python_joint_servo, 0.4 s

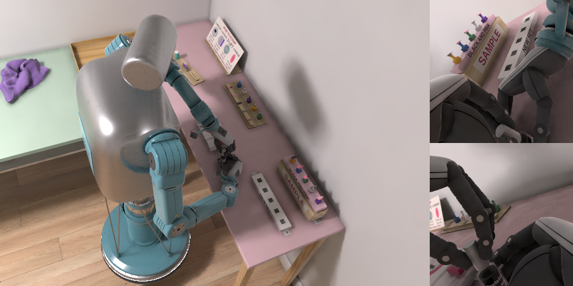R joints -3 13 -15 88 89 -43 -15, 370 -40 817, -13 92 -38, 99 14 0, 20, tips 16 27 124, 24 62 126, 6 62 125. L joints 46 23 -82 112 15 -64 47, 366 -34 862, 5 -5 -100, -73 68 -7, 6, tips 15 -36 124, 23 -59 125, 6 -57 124. Torso joints 365. Base. Camera -157 -846 2213, 30 51 -80, 91 -40 9
right.servo_j([-0.059, 0.219, -0.255, 1.530, 1.553, -0.757, -0.263])
right.gripper.move(0.020)
right.move_thumb(0.016, 0.027, 0.124)
right.move_index(0.024, 0.062, 0.126)
right.move_middle(0.006, 0.062, 0.125)
left.servo_j([0.799, 0.404, -1.436, 1.962, 0.262, -1.120, 0.816])
left.gripper.move(0.006)
left.move_thumb(0.015, -0.036, 0.124)
left.move_index(0.023, -0.059, 0.125)
left.move_middle(0.006, -0.057, 0.124)
torso.move(0.365)
base.move(0.000, 0.000, 0.000)

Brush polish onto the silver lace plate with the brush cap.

right.servo_j([-0.057, 0.220, -0.257, 1.528, 1.548, -0.757, -0.258])
right.gripper.move(0.005)
right.move_thumb(0.019, 0.047, 0.118)
right.move_index(0.023, 0.051, 0.122)
right.move_middle(0.006, 0.055, 0.122)
left.servo_j([1.154, 0.449, -1.694, 1.754, 1.124, -0.623, -0.093])
left.gripper.move(0.000)
left.move_thumb(0.017, -0.051, 0.119)
left.move_index(0.021, -0.046, 0.120)
left.move_middle(0.006, -0.053, 0.123)
